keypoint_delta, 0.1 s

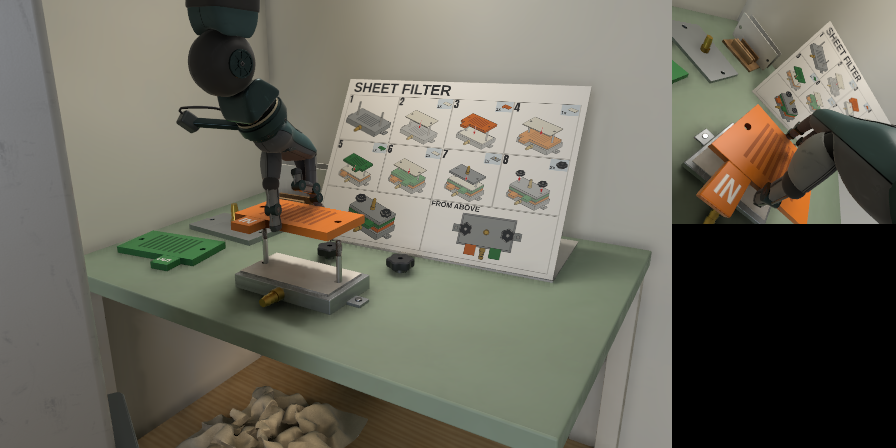R -58 245 794, 11 99 -8, 56 0 83, 58, tips 16 -2 125, 16 97 126, 6 45 63. Base. Camera 361, -1 32 95, 100 2 0

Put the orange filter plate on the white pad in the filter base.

R500505500510500512492499487t502533499i500467501m500500500 B500500500
